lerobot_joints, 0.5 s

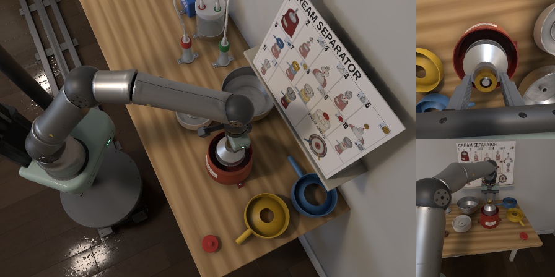R joints -31 33 -25 68 14 82 -31, 605 167 992, 0 0 -100, -63 78 0, 42. Torso joints 376. Base. Camera 647 -172 1934, -11 33 -94, 95 31 -1
{"j1.pos": -31.4, "j2.pos": 32.5, "j3.pos": -25.2, "j4.pos": 68.1, "j5.pos": 13.6, "j6.pos": 82.0, "j7.pos": -30.9, "grip.pos": 38, "t1.pos": 376.4, "forward.pos": 0.0, "left.pos": 0.0, "turn_left.pos": 0.0}

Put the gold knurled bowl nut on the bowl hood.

{"j1.pos": -25.0, "j2.pos": 31.5, "j3.pos": -14.3, "j4.pos": 67.9, "j5.pos": 7.7, "j6.pos": 81.7, "j7.pos": -83.5, "grip.pos": 38, "t1.pos": 376.1, "forward.pos": -0.1, "left.pos": 0.1, "turn_left.pos": 0.0}
